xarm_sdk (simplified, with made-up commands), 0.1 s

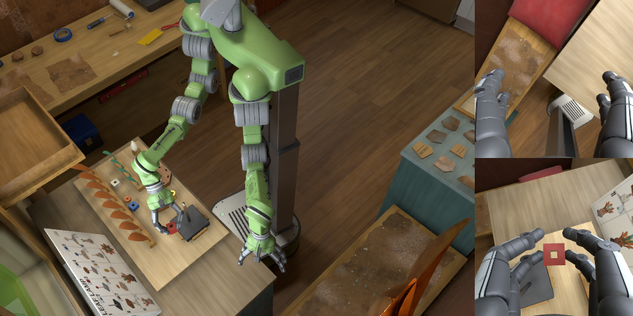R 464 274 218, 2 61 -79, 100 -3 0, 24, tips 18 -20 146, 18 20 146, -18 22 147, -18 -22 147. L 237 535 189, 8 18 -98, 77 -64 -5, 126, tips 18 74 147, 18 -74 147, -18 -74 147, -18 74 147. Base. Camera 502 1039 1540, -23 -56 -80, -88 46 -6
right.set_servo_cartesian([463.6, 274.0, 217.6, 179.6, -37.6, 88.3])
right.set_gripper_position(161)
right.move_thumb(18.4, -20.1, 146.5)
right.move_index(18.4, 19.9, 146.5)
right.move_middle(-18.4, 22.0, 147.2)
right.move_ring(-18.4, -22.3, 147.0)
left.set_servo_cartesian([236.6, 535.4, 188.7, -176.9, -11.2, 49.6])
left.set_gripper_position(850)
left.move_thumb(18.4, 74.0, 146.6)
left.move_index(18.4, -74.1, 146.5)
left.move_middle(-18.4, -74.1, 146.5)
left.move_ring(-18.4, 74.1, 146.5)
base.move(0.0, 0.0, 0.0)

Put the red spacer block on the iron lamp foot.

right.set_servo_cartesian([425.9, 237.2, 237.8, 180.3, -37.4, 96.4])
right.set_gripper_position(165)
right.move_thumb(18.4, -20.3, 146.8)
right.move_index(18.4, 20.4, 146.8)
right.move_middle(-18.4, 15.3, 145.5)
right.move_ring(-18.4, -15.3, 145.1)
